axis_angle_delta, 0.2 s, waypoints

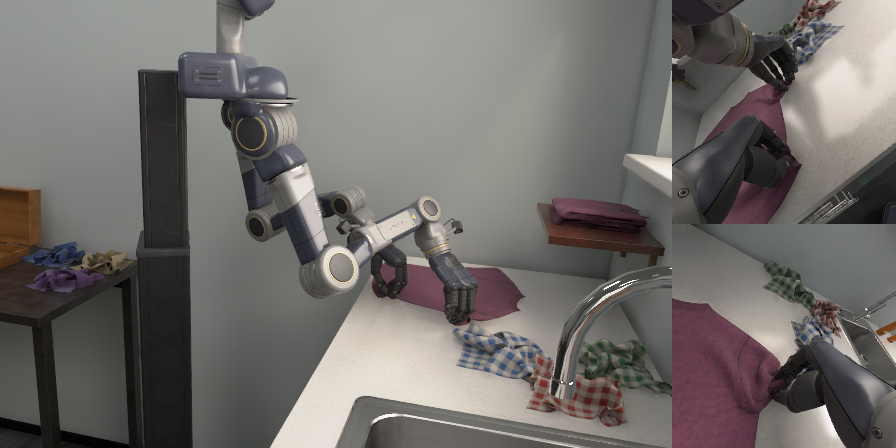R 508 -257 926, 0 0 -100, 46 -89 0, 8, tips 15 32 125, 21 54 126, 4 56 125, -12 53 122, -28 56 109. L 397 -100 925, 1 0 -100, -81 59 -1, 0, tips 16 -45 120, 17 -60 125, 4 -56 124, -12 -54 122, -27 -56 109. Base. Camera -73 -1368 1442, 25 93 -25, 97 -24 5

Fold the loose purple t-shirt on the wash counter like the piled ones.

right position: 0.0 0.0 -0.3; rotation: 0.36 0.93 -0.11 0.2; gripper: 0.0; thumb: 0.0 0.8 -0.1; index: 0.0 -0.7 -0.1; middle: 0.0 -0.5 0.0; ring: 0.0 -0.5 0.0; little: 0.1 -0.6 0.0
left position: 0.2 -0.1 -0.5; rotation: 0.68 0.72 0.15 0.5; thumb: 0.4 -2.6 -1.4; index: 0.3 2.3 -0.9; middle: 0.1 0.9 -0.4; ring: 0.0 0.2 0.0; little: 0.0 0.0 0.0
base: 0.0 0.0 0.0
